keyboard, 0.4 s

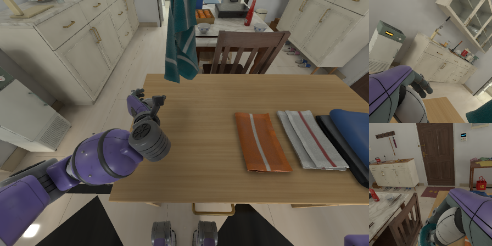R 9 -46 438, -1 74 67, 100 -1 3, 0, tips 9 40 124, 22 49 125, 5 54 126, -13 47 122. L -114 307 338, 29 37 88, 95 0 -31, 67, tips 15 -6 124, 21 -88 125, 4 -88 125, -13 -89 122. Base. Head 0 54. Camera 1214, 0 81 58, 100 0 0

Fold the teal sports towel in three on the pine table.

L> d13 r15 w3 k1 q2 thumb 0 1 0 index 0 -2 0
